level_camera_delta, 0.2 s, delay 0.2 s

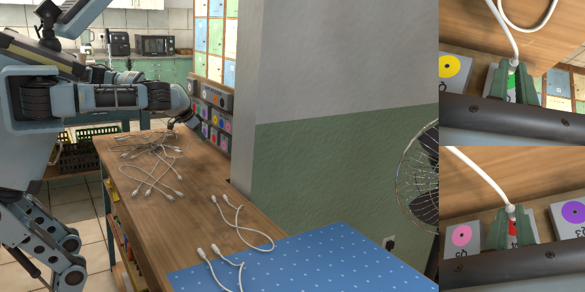R -61 502 1466, 51 82 26, -44 -1 90, 12. L -194 502 1728, 51 82 26, -46 0 89, 11. Base. Camera 568, 1 35 94, 100 -3 0

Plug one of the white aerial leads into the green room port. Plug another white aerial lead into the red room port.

R511501501499499501488 L507499505499500501489 B500500500
